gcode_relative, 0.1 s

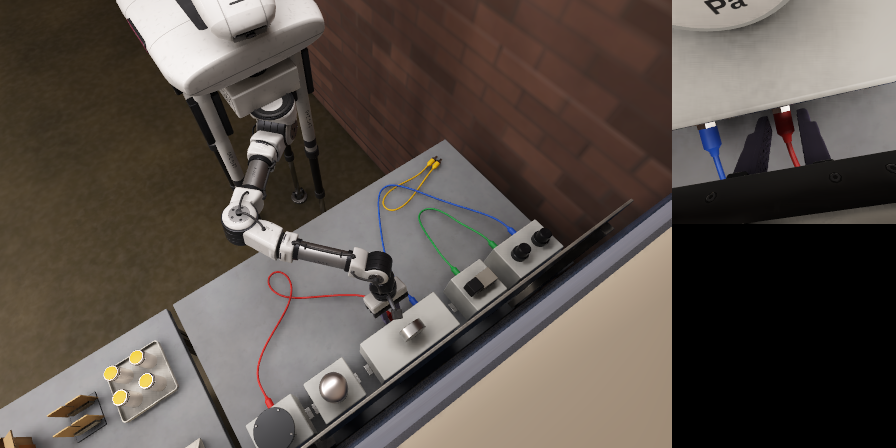R 864 -24 56, 35 0 -94, 0 -100 0, 29. Base. Camera 1042 -269 1177, -40 22 -89, 55 83 -5

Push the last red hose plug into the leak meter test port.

G91 G1 X-0.8 Y0.4 Z1.4 A0.0 B0.0 C0.0 S29.6
